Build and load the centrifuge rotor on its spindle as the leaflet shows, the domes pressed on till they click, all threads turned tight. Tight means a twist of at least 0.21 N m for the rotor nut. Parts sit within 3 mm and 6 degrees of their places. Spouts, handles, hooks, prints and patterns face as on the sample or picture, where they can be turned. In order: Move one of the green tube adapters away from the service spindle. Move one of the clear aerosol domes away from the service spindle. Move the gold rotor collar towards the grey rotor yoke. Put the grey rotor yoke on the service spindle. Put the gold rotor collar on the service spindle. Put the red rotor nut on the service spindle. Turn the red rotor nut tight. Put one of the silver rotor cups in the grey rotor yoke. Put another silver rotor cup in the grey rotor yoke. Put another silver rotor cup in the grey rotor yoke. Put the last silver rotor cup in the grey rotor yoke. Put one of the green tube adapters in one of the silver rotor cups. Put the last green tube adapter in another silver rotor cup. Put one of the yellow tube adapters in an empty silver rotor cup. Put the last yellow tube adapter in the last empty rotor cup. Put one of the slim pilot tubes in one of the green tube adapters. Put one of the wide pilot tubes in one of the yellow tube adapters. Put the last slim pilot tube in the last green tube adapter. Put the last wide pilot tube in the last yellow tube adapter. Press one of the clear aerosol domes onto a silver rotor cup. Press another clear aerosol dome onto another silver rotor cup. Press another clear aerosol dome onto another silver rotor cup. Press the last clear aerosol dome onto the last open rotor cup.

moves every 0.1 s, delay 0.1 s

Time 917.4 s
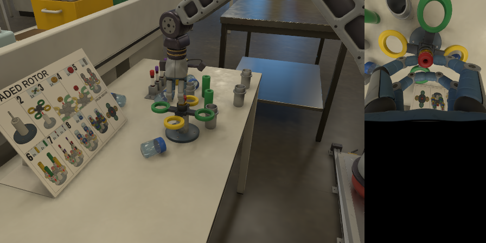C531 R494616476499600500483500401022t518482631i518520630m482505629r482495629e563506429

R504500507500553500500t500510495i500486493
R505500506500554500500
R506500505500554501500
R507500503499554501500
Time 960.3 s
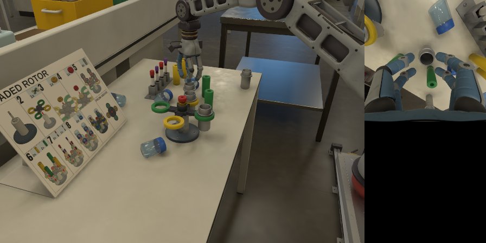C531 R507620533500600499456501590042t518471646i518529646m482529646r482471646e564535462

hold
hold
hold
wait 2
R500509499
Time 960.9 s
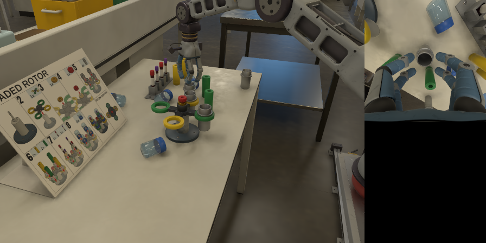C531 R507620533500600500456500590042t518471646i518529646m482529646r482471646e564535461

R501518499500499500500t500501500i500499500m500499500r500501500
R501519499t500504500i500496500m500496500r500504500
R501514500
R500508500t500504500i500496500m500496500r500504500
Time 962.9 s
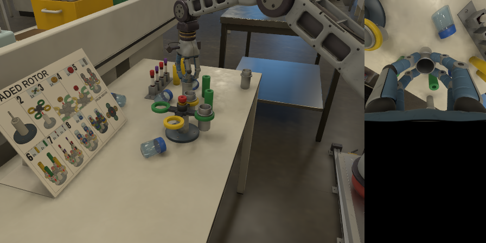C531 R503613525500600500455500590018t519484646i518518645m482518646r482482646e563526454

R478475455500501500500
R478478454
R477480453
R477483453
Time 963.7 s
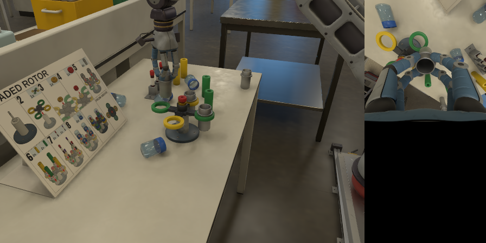C531 R483598485500600500456500590018t519484646i518518645m482518646r482482646e558512432

R495506491
hold
R500500500
hold
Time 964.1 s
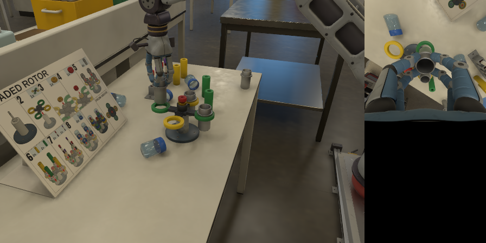C531 R481600482500600500456500590018t519484646i518518645m482518646r482482646e557512431

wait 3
R500503500
R499506499
R499511499499500499500
R500516500
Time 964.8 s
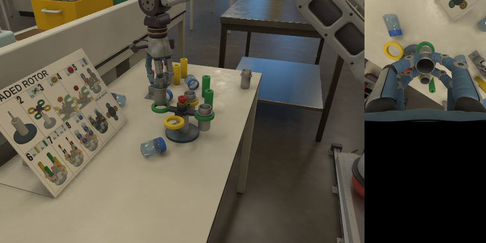C531 R480603481500600499456501590018t519484646i518518645m482518646r482482646e556513432

R500521501500500500500
R500522500
R500524499t498514494i501479491m501478491r501523490
R500523499i501479491m501478491r501523490
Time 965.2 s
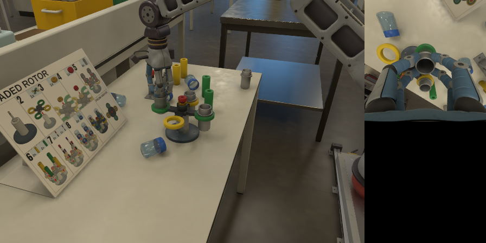C531 R480612481500600499456501590018t519484646i518518645m482518646r482482646e554516433

R501518500i501479491m501478491r501523490
R501512500t499514494i501479491m501478491r501523490
R500506500i501479491m501478491r501522490
Ri501479491m501478491r501522490
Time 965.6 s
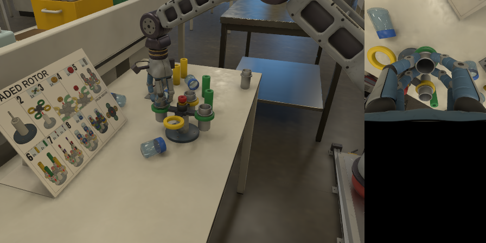C531 R480618481500600499456501590018t519484646i518518645m482518646r482482646e553518434

R500500500i501479491m501478491r501523490
Ri501479491m501478491r501523490
Rt499511496i501484494m501483494r501517493
R500500500t500504499i500494498m500494498r500506498
R500501500t500499500i500501500m500501500r500499500
hold
Rt500499500
Ri500500499m500500499r500499500
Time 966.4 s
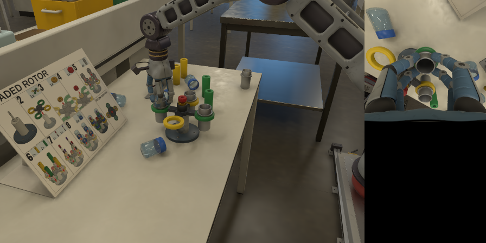C531 R480619481500600499456500590022t519482646i518520646m482520646r482480646e553518434

Rt500497500i500502500m500502500r500498500
Rt499492500i500507500m500507500r500493500
Rt499489500i500511501m500510501r500490500
Rt499493500i500508501m500507500r500493500
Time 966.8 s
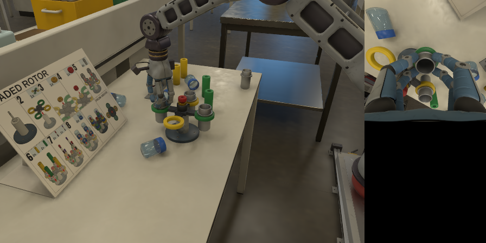C531 R480619481500600499456501590032t519476646i518524646m482525646r482476646e553518434

R500499500i500503500m500503500
R500492500i500500501
R500483501i500499500
R506478506
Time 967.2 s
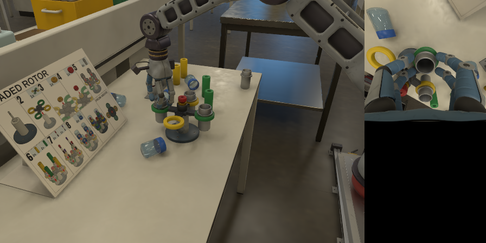C531 R481616481500600499456501590043t518471646i518529647m482529646r482471646e554517434

R513478513
R524481523
R533486532
R538490538
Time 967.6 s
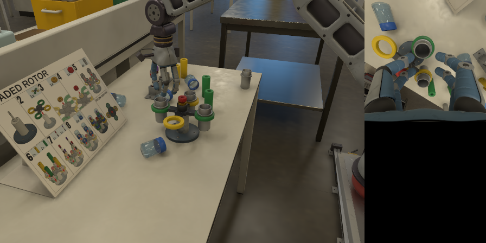C531 R488608489500600500456500590042t518471646i518529646m482529646r482471646e561512436

R539494538
R539496538
R539497539
R539500539
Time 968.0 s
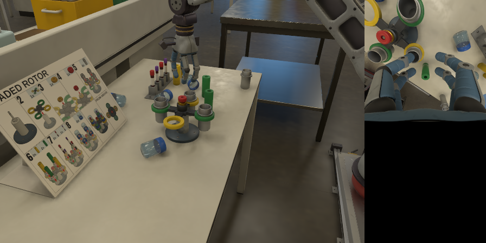C531 R505605505500600499456500590042t518471646i518529646m482529646r482471646e570510444

R539500539
R539502538
R539502538
R538503539
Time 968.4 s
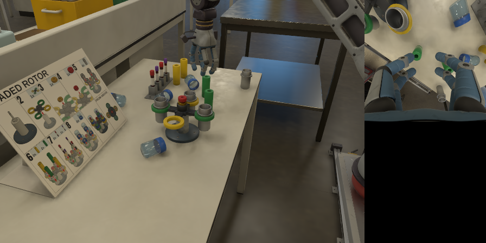C531 R523605522500600499456501590042t518471646i518529646m482529646r482471646e578511452

R539504539
R539505538
R539505538
R538506538
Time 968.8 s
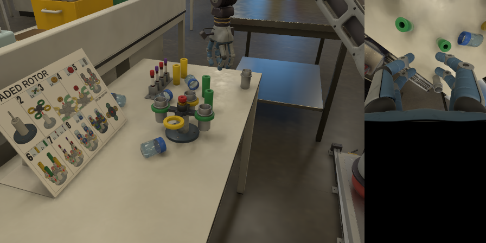C531 R540607538500600499456500590042t518471646i518529646m482529646r482471646e585516461

R538508538
R538510538
R538511538
R537514536
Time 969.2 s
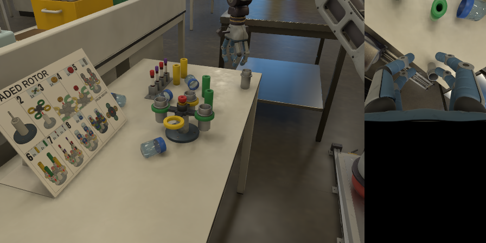C531 R558611555500600499456500590042t518471646i518529646m482529646r482471646e592525471

R535517534
R525519525
R514518515
R506511506501500501500
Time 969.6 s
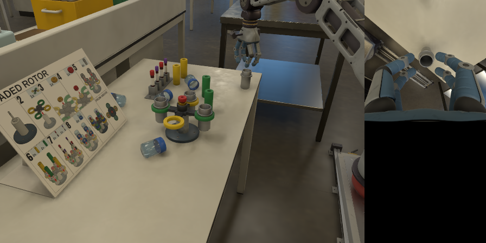C531 R571618567500600499456501590042t518471646i518529646m482529646r482471646e597536479

hold
R500499500500500500500
hold
hold
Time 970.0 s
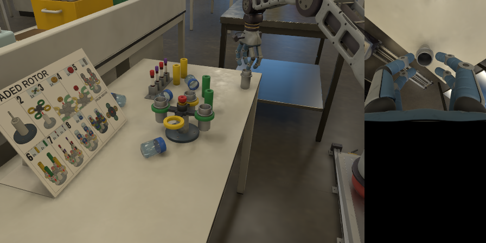C531 R572620568499600500456500590042t518471646i518529646m482529646r482471646e597536480

hold
hold
R501509500
R501517499t500501500i500499500m500499500r500501500
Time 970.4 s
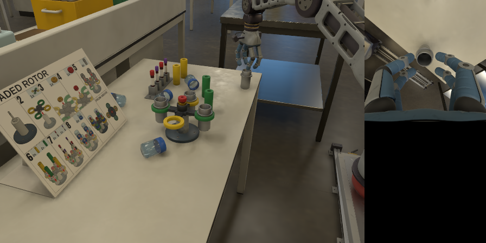C531 R572621568499600500456500590042t518471646i518529646m482529646r482471646e597537480

R500518499501500500500t500504500i500496500m500496500r500504500
R500513499
R500508499t500504500i500496500m500496500r500504500
Rt500504500i500496500m500496500r500504500
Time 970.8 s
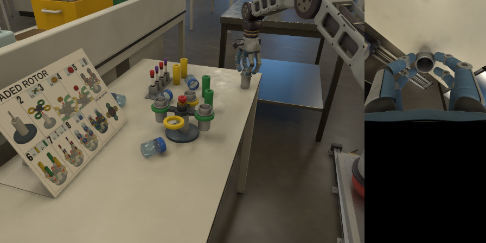C531 R572627568499600501456499590034t518475646i518525646m482526646r482474646e597538480

R500500500t500504500i500496500m500496500r500504500
Rt500504500i500496500m500496500r500504500
Rt500504500i500496500m500496500r500504500
Rt500504500i500496500m500496500r500504500
